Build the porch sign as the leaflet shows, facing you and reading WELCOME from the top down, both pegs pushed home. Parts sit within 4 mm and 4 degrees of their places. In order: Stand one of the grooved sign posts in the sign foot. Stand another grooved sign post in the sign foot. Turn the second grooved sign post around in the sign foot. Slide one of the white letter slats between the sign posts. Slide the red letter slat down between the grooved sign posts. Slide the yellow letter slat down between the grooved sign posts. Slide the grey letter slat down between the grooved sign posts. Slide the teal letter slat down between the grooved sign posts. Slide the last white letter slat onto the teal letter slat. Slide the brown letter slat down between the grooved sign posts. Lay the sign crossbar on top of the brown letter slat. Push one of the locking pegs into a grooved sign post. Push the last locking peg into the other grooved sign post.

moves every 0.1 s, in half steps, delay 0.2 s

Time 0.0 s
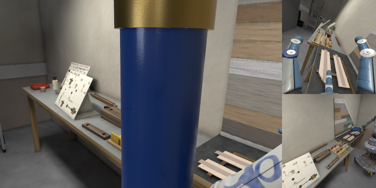C516 R595576375439506579580504560142t500418647i571541647m429541647e579515308

hold
R500496500
R500488500e500488500
R500478500e502476499
R500468500e502466499
R500458500e498460501
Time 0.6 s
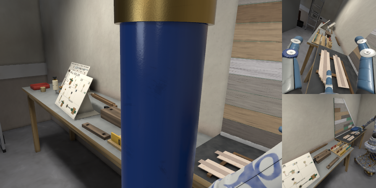C516 R595573375440506579580504560142t500418647i571541647m429541647e578512308

R500448500e492454502
R500448500e494454502
R500454500e498456501
R500458500e500458500
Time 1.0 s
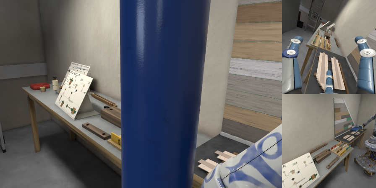C516 R595563375439506579580504560142t500418647i571541647m429541647e577503308

R500458500e500458500
R498460501e502458499
R500458500e502458499
R500456500e500458500
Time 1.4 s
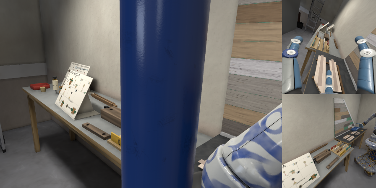C516 R595555375439506579580504560142t500418647i571541647m429541647e577494308

R500458500e500458500
R500458500e500458500
R501458502e500458500
R501456502e500458500
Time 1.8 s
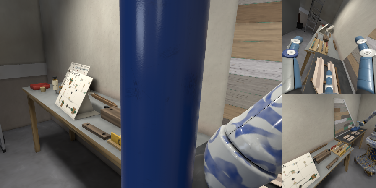C516 R595546375439506579580504560142t500418647i571541647m429541647e577485308

R500458500e500458500
R500460500e502458499
R498458501e500458500
R500458500e500458500
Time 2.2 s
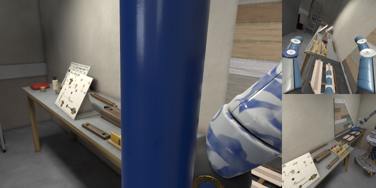C516 R595538375439506579580504560142t500418647i571541647m429541647e577479308

R500458500e500458500
R500460500e502460499
R500468500e505464497
R500480500e507474496
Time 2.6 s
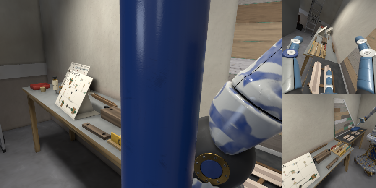C516 R595528375439506579580504560142t500418647i571541647m429541647e578468308

Re506486498
hold
hold
hold
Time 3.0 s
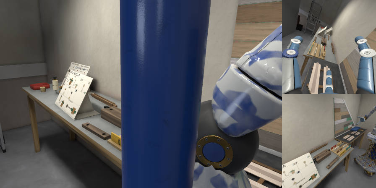C516 R595526375439506579580504560142t500418647i571541647m429541647e579464308

hold
R500498500 B501501499
B502503498
B505507495
B508511492
B510515490
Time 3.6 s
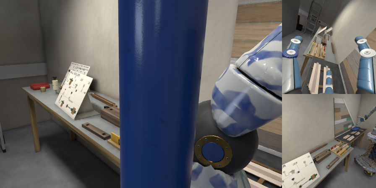C516 R595526375440506580580504560142t500418647i571541647m429541647e577464308

B513518487
B516521484
B518525482
B521529480
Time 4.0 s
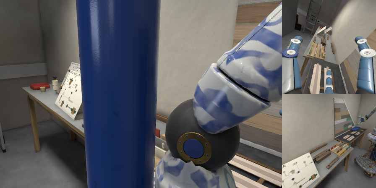C516 R589526375443506582582504557142t500418647i571541647m429541647e568464310

B524532477
B526535475
B528538473
B531541470
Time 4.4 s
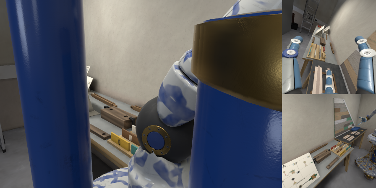C516 R579526377448506585585504552142t500418647i571541647m429541647e553464313

B533544468
B535547466
B536549465
B538551463
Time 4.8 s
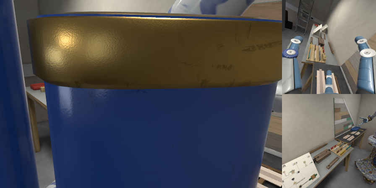C516 R564526381455506589589504544142t500418647i571541647m429541647e532464319

B540553462
B542555460
B543557459
B544558458
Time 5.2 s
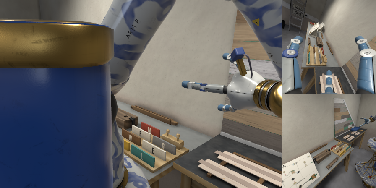C516 R546526387465506594594504534142t500418647i571541647m429541647e507464330

B545559457
B546560456
B547561456
B547562455
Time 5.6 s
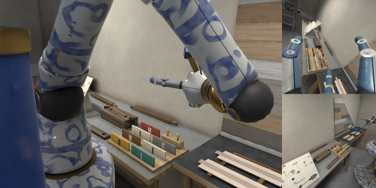C516 R527526396477506597597504522142t500418647i571541647m429541647e481464345

B547562455
B547562455
B548562455
B548562455
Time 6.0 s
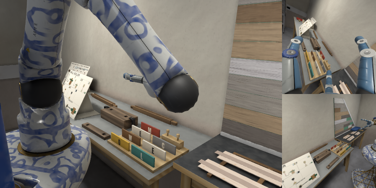C516 R507526409490506599599504510142t500418647i571541647m429541647e455464364

B547561455
B546560456
B545559457
B545559457
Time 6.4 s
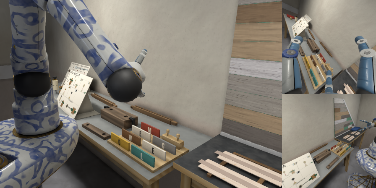C516 R490526424503506600600504496142t500418647i571541647m429541647e433464386

B544557458
B542555460
B540554461
B539552462
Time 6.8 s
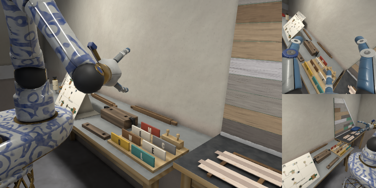C516 R476525440516506599599504484142t500418647i571541647m429541647e415464409

B538550464
B536548466
B534545468
B531542470
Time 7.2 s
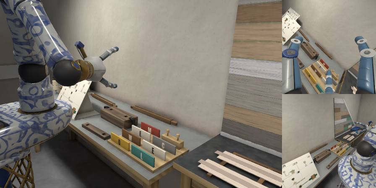C516 R466526455526506596596504473142t500418647i571541647m429541647e401464431

B529539472
B527537473
B525534476
B522530478
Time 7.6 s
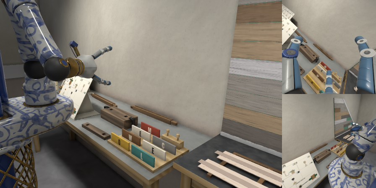C516 R458526468535506594594504465142t500418647i571541647m429541647e392464449

B520526481
B517523483
B514520486
B511516489
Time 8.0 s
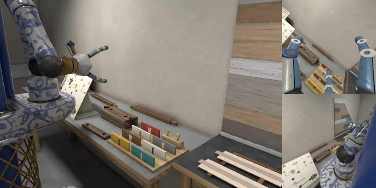C516 R454526478540506591591504459142t500418647i571541647m429541647e387464462

B509513491
B506509494
B504505497
hold
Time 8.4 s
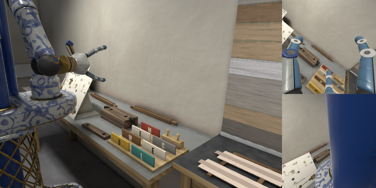C516 R452526483543506590590504456142t500418647i571541647m429541647e384464468

hold
hold
hold
hold
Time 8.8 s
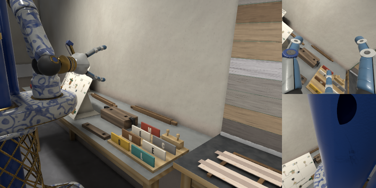C516 R451526484544506590590504456142t500418647i571541647m429541647e384464469

R514508513492500500500t500502500i498499500m502499500
R528520528484498500500t500508500i493496500m507496500
R548530547469496500500t500512500i490494500m510494500
R562538560456494499500t500511500i491495500m509495500
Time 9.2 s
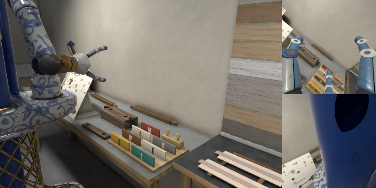C516 R454528487543511590590501457140t500422647i568539647m432539647e386463470

R568542569448494500500t500508500i491495500m509495500
R571544572446492500500t500506500i491495500m509495500
R574544573446492498500t500505500i491495500m509495500
R577548577445492496500t500506500i491495500m509495500
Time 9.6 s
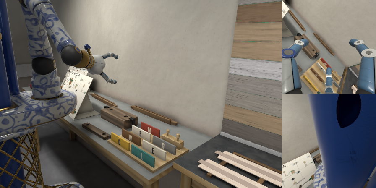C516 R468537500538540583592487464113t500434647i555532647m445532647e393458481

R578550581445490496500t500507500i491495500m509495500e531490546
R578554582447490496500t500507500i491494500m509494500e539498535
R579556584450488493500t500508500i490494500m510494500e551504528
R576558589452484490500t500508500i490494500m510494500
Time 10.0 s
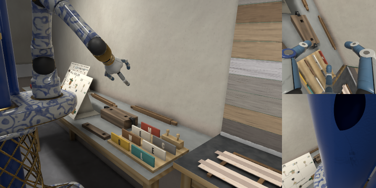C516 R483549516533567566594473480091t500443647i544526647m455526647e400457489

R572562590456482489500t500508500i490495500m510495500
R568566591461480488500t500508500i495497500m505497500
R564572592465476487500t500511500i496498500m504498500
R559576594468474488500t500503500i495497499m505497499
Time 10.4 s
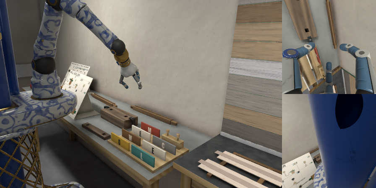C516 R498563534531583547593464503067t500453647i534520647m466520647e416461495

R554578593466472490500t500511497i484491495m516491495
R550580592466468490500t500504500i500500499m500500499
R548584593465464493500t500503500i505503501m495503501
R547586589464464495500
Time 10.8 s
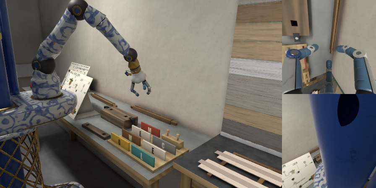C516 R510580553528590534587461532046t500463646i524514645m476514645e434470511

R545584581465468499500
R539578568467472501500
R527560545477482500500
R515540525487490499500
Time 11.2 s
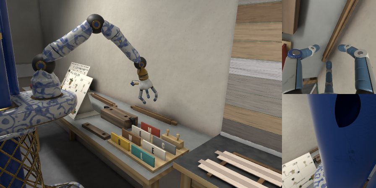C516 R519597569522596518575472560058t500463646i532519647m468519647e446486534

R507520511493496498500
R503510503
hold
R499502498500500500500
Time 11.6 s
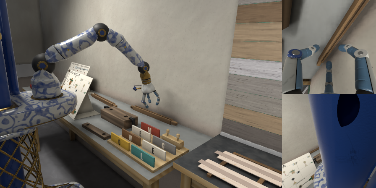C516 R521603573522597512572476565058t500463646i532519647m468519647e448492540

hold
R500500500
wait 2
R514510505
R529522509
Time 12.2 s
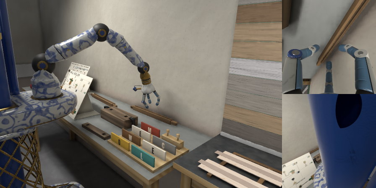C516 R521603572522597512572476565058t500463646i532519647m468519647e448492540

R543534515
R550540517
R545544515
R534542510
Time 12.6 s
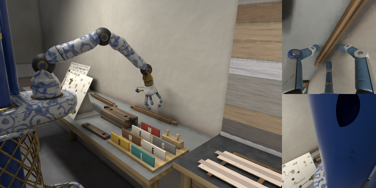C516 R526607574521597512572476565058t500463646i532519647m468519647e452500541

R518538505
R507534502
R501534502
R500534500
